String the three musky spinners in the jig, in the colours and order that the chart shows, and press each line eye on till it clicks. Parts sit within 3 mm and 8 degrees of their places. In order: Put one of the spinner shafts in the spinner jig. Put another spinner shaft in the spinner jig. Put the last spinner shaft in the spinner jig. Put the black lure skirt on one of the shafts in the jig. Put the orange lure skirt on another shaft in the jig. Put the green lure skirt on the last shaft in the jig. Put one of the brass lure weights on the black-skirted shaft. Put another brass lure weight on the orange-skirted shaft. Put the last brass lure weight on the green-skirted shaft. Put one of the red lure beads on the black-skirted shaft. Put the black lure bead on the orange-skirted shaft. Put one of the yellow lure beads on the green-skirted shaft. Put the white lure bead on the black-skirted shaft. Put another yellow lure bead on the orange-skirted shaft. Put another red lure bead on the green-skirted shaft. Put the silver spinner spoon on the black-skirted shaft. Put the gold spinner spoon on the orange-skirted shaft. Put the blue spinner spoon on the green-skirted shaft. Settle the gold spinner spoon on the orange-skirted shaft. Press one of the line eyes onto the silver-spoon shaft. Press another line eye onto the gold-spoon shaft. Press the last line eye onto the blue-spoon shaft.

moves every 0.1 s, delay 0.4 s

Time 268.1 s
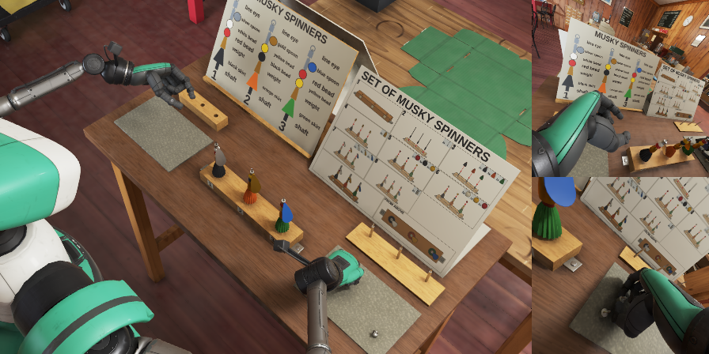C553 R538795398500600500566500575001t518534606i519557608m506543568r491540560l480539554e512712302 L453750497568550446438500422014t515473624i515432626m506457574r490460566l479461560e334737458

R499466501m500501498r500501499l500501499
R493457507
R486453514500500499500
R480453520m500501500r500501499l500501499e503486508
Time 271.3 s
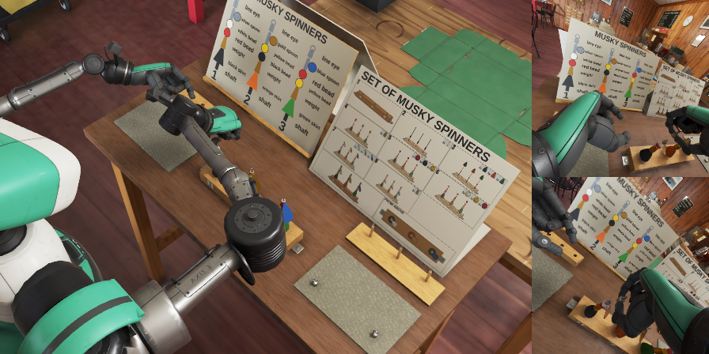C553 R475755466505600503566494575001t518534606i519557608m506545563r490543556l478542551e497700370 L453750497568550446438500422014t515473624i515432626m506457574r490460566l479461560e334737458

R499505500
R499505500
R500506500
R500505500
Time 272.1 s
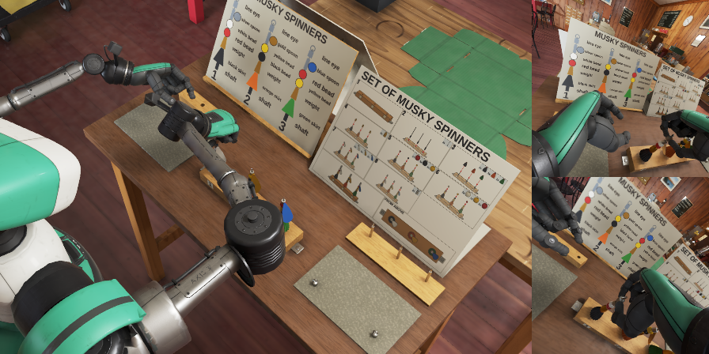C553 R474759467503600507566493574001t518534606i519557608m506545563r490543556l478542551e496702370 L453750497568550446438500422014t515473624i515432626m506457574r490460566l479461560e334737458

Rt500507497i501492495r500500501
R500502499t501513494i502487492m500500501r500499501l500500501
R500504500t502517490i503483488
R500506500
R500507500t502518490i504482488m500500499r500501499
R500509499l501500499
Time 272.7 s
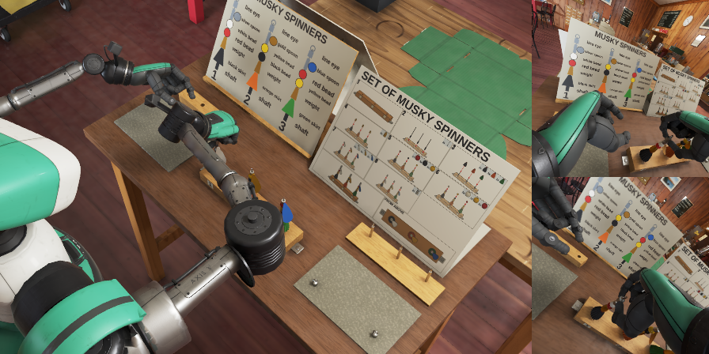C553 R474760467503600507566493574001t518534606i519556608m506545563r490543556l478542551e496702370 L453750497568550446438500422014t515473624i515432626m506457574r490460566l479461560e334737458

R500511499
R500512499
hold
hold
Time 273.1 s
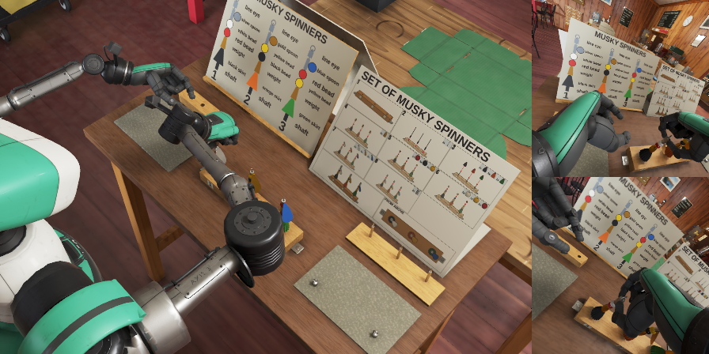C553 R474760467503600507566492574001t518535606i519557608m506545564r490542557l478542552e496703370 L453750497568550446438500422014t515473624i515432626m506457574r490460566l479461560e334737458

R500508499
R500505499
R501503500
R501500500t501514493i503486492
Rt500505498i501495498
Rt500499500i500500499
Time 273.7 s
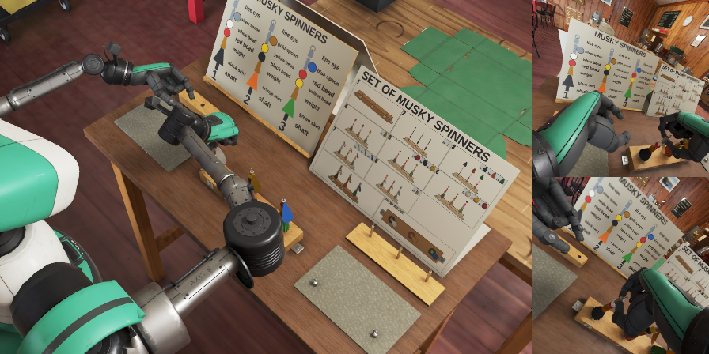C553 R473761467504600508566492574001t518535605i519557608m506545563r490543556l478542551e496703370 L453750497568550446438500422014t515473624i515432626m506457574r490460566l479461560e334737458

Rt500498500i500501500
Rt500497500i500502500
Rt500497500i500503500
Rt500494502i499507500m500499502r500499501l500499501
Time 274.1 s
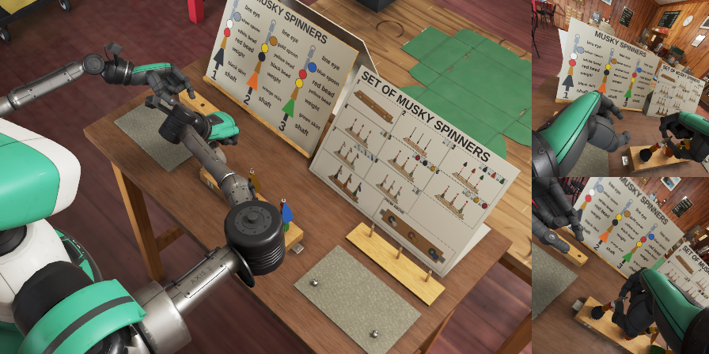C553 R474760467503600507566493574001t518535606i518557608m506545563r490543556l478542551e496702370 L453750497568550446438500422014t515473624i515432626m506457574r490460566l479461560e334737458

Rt500497500m500499505r500500503
Rt500499500m500498507r500499505l500499504
Rm500499507r500497505l500499504
Rm500500506r500498506l501499506
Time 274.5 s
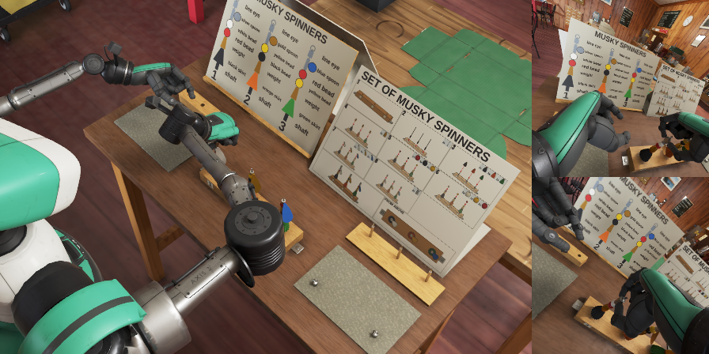C553 R474761467503600507566493574006t518531606i518559608m506545563r490543556l478542551e496703370 L453750497568550446438500422014t515473624i515432626m506457574r490460566l479461560e334737458

hold
Rr500501503l501499504
Rm500500502r500500502l500500502
hold
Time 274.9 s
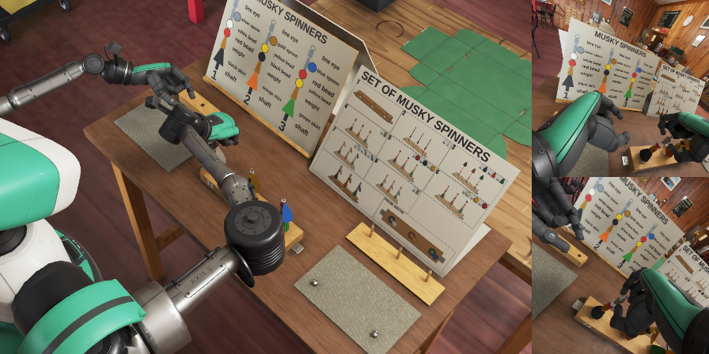C553 R474761467503600507566493574010t518529606i517565608m506543571r490541561l478540555e496703370 L453750497568550446438500422014t515473624i515432626m506457574r490460566l479461560e334737458

R500498500l500500501
R500491500
R500483499
R500473498
R502468496
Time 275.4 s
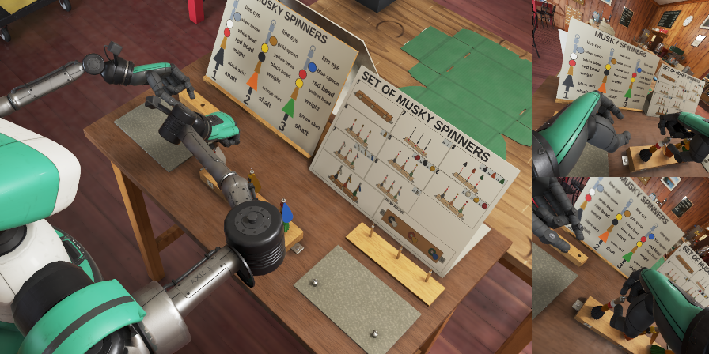C553 R474761467503600507566493574010t518529606i517565608m506543574r490540566l478539559e496703370 L453750497568550446438500422014t515473624i515432626m506457574r490460566l479461560e334737458

R509475488
R517486478499501501500
R526495468499502501500
R532498460499502501500
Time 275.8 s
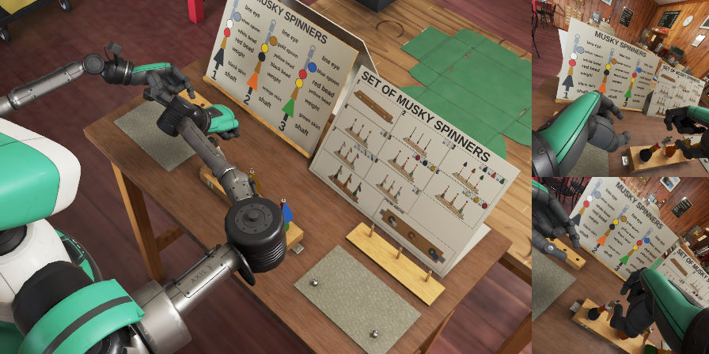C553 R474753467503600507566493574010t518529606i517565608m506543574r490540566l478539560e497700370 L453750497568550446438500422014t515473624i515432626m506457574r490460566l479461560e334737458

R535500456499502500500
R535500456498502500500
R534500456498503501500
R534500456
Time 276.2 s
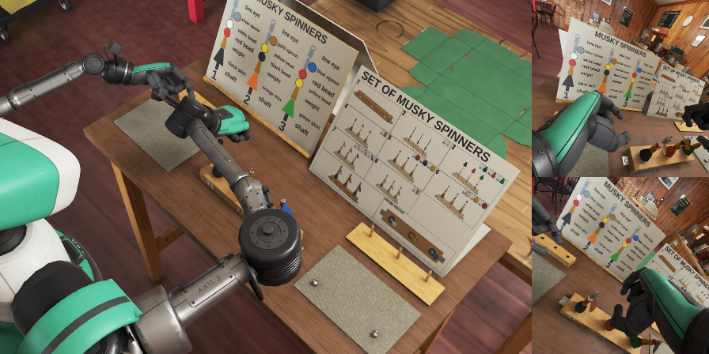C553 R481747457503600506568493573010t518529606i517565608m506543574r490540566l479539560e503696362 L453750497568550446438500422014t515473624i515432626m506457574r490460566l479461560e334737458

R534500456499502501500
R535500456499502500500
R535500456498503500500
R534502457498503501500
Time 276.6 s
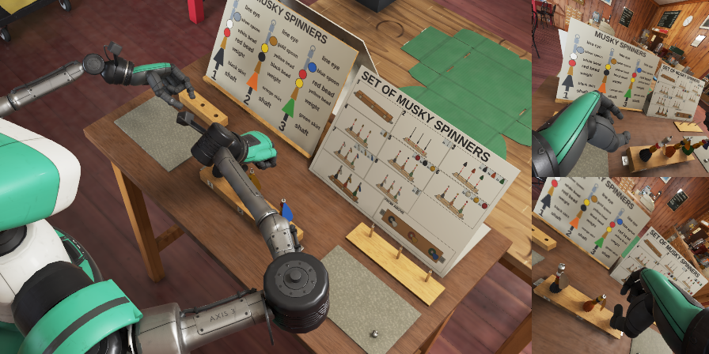C553 R495747438502600505570495571010t518529606i517565608m506543574r490540566l479539560e512696343 L453750497568550446438500422014t515473624i515432626m506457574r490460566l479461560e334737458

R532510459498503501500
R529521463
R522534471499502500500
R517545479499503501500
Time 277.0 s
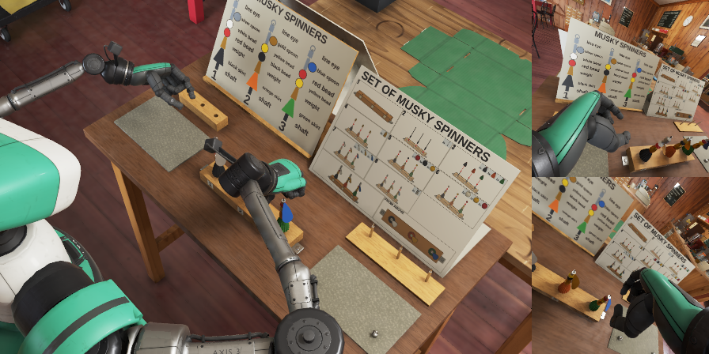C553 R509747420502600504572496569010t518529606i517565608m506543574r490540566l479539560e515697321 L453750497568550446438500422014t515473624i515432626m506457574r490460566l479461560e334737458

R512551485499503501500
R511552487498503500500
R513549484499503500500e498511494
R515544481
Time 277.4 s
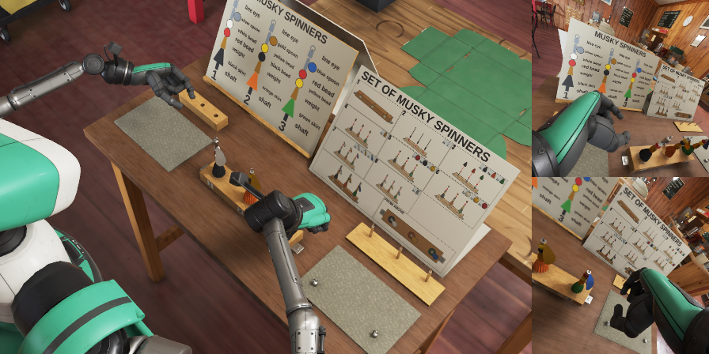C553 R519758406501600502575498566010t518529606i517565608m506543574r490540566l479539560e513701305 L453750497568550446438500422014t515473624i515432626m506457574r490460566l479461560e334737458

R514532482500501500500
R509520487499501500500
R505509494
hold
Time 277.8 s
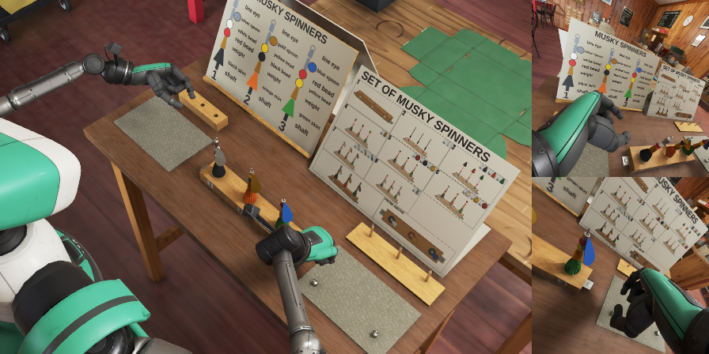C553 R524778400500600500577500563010t518529606i517565608m506543574r490540566l479539560e512707302 L453750497568550446438500422014t515473624i515432626m506457574r490460566l479461560e334737458

R500500500
hold
hold
R501505500
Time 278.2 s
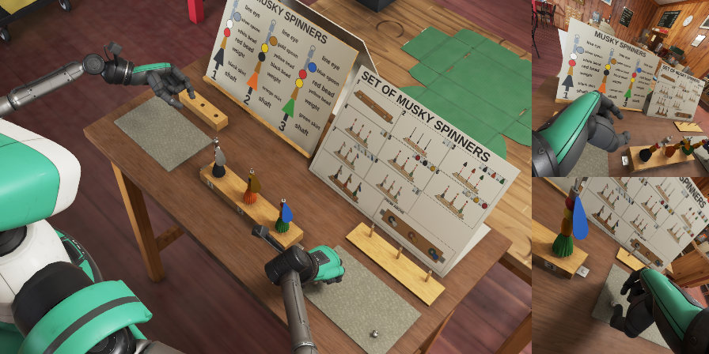C553 R528786395500600500578500563010t518529606i517565608m506543574r490540566l479539560e511709299 L453750497568550446438500422014t515473624i515432626m506457574r490460566l479461560e334737458

R502512500
R502518500
R501520499
R501517499
R500511499
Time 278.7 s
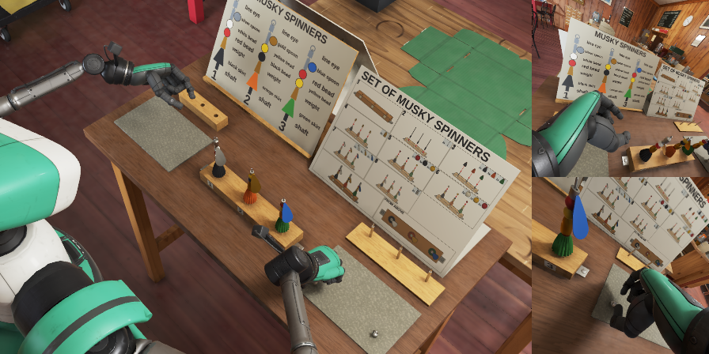C553 R528786395500600500578500563010t518529606i517565608m506543574r490540566l479539560e511709299 L453750497568550446438500422014t515473624i515432626m506457574r490460566l479461560e334737458

R500505500
hold
R500500500
Rt500503500i501497500
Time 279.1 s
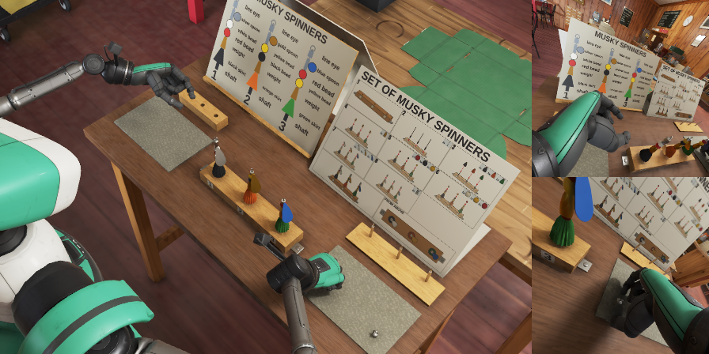C553 R528794395500600499578500563010t518529606i517565608m506543574r490540566l479539560e512712301 L453750497568550446438500422014t515473624i515432626m506457574r490460566l479461560e334737458

Rt500505500i501495500
hold
Ri500495500
Ri500495500
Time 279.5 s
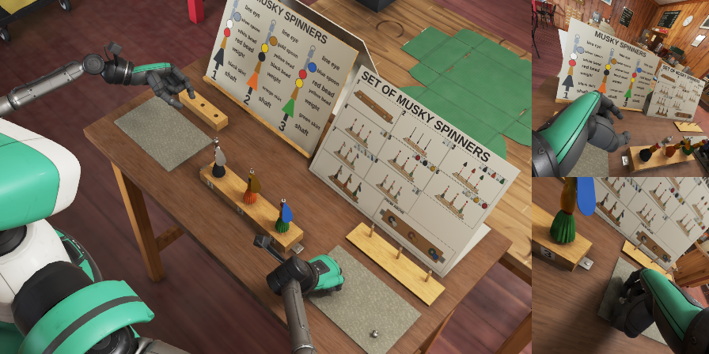C553 R528795395500600500578500563010t518529606i518565608m506543574r490540566l479539560e512712301 L453750497568550446438500422014t515473624i515432626m506457574r490460566l479461560e334737458

Rt499501500i500495500
Rt500499499i500499499
Rt500502498i500498498m500500498r500500498l500500498
Rt501505497i501496497m500500497r500500497l501500497
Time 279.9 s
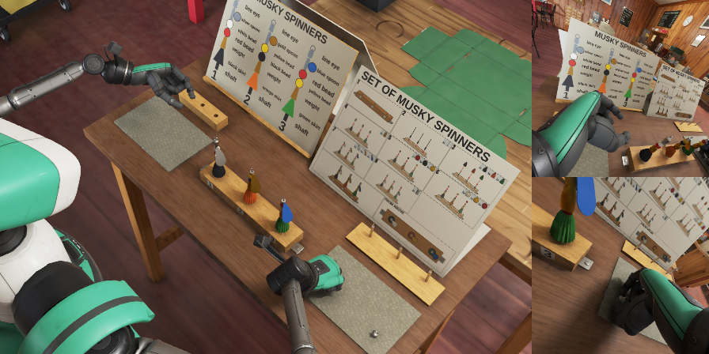C553 R528795395500600500578500563002t518534606i518560608m506543574r490540566l479539560e512712301 L453750497568550446438500422014t515473624i515432626m506457574r490460566l479461560e334737458

Rm500500497
Rt501505498i501494497m500500497r500500497l501501497
Ri501494498m500500497r500500497
Rm500500497l501500498
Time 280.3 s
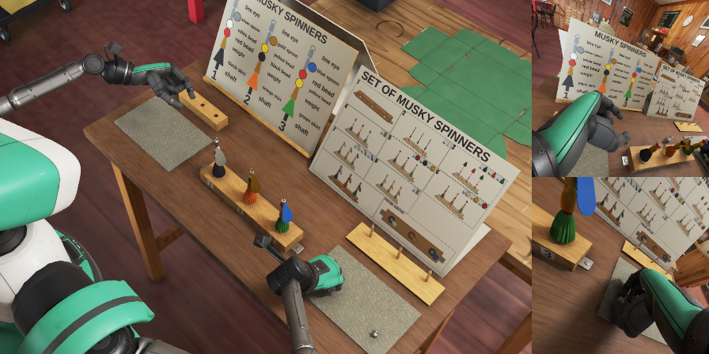C553 R528795395500600500578500563002t518533606i518558608m506543573r490540565l478539559e512712301 L453750497568550446438500422014t515473624i515432626m506457574r490460566l479461560e334737458

Rt500505498m500500497r500500497l500500498
Ri501494497m500500497l500500498
R500498500
R500493500m500500497r500501498l500501498
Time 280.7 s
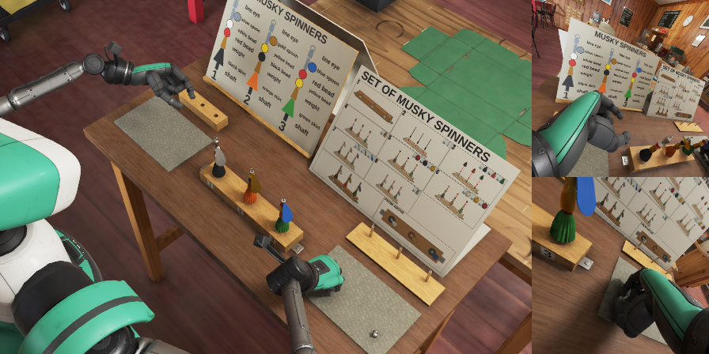C553 R528795395500600500578500563001t518534605i519557608m506543570r490540561l479540555e512712301 L453750497568550446438500422014t515473624i515432626m506457574r490460566l479461560e334737458

R500485500
R499473500
R498463502m500501498r500501498l500501499
R494454508
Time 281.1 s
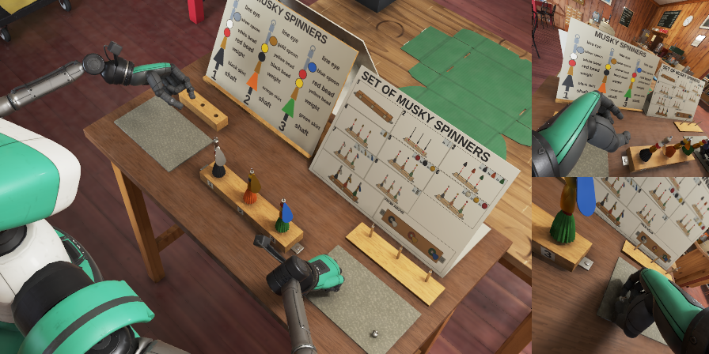C553 R528795395500600500578500563001t518534606i518557608m506543566r490540559l479540553e512712301 L453750497568550446438500422014t515473624i515432626m506457574r490460566l479461560e334737458

R489449515500499499500e503483505
R485447522501498499500m500501499r499502499
R482450525500498499500
R478456530500498499500
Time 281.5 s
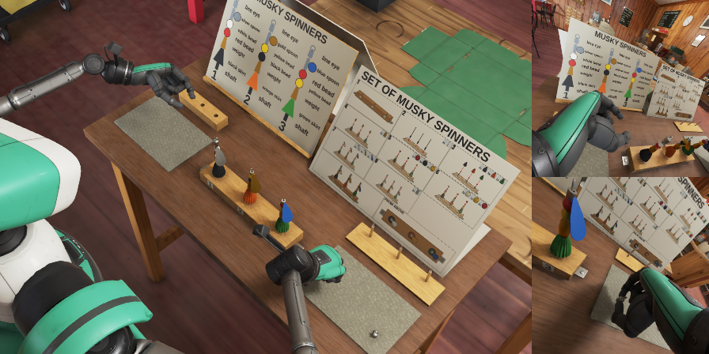C553 R528783395500600500578500563001t518534606i518557608m506544564r490541557l478541552e511709299 L453750497568550446438500422014t515473624i515432626m506457574r490460566l479461560e334737458

R474464536500498499500
R470476542500498499500
R468487546500498499500
R466497547501498498500
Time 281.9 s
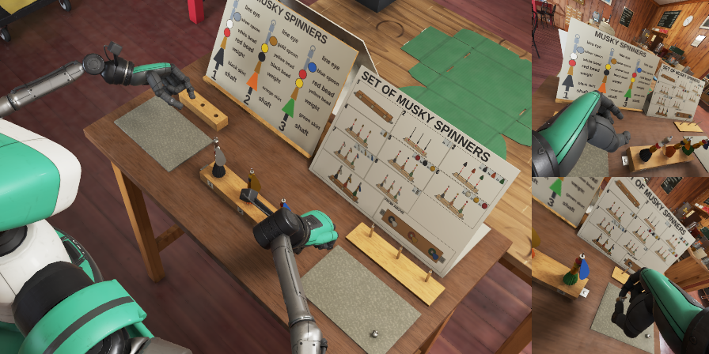C553 R522762405502600501577498564001t518535606i518557608m506545562r490543556l478542551e513703302 L453750497568550446438500422014t515473624i515432626m506457574r490460566l479461560e334737458

R466501548501498498500
R466502547501498499500
R469501544501498499500
R476501534
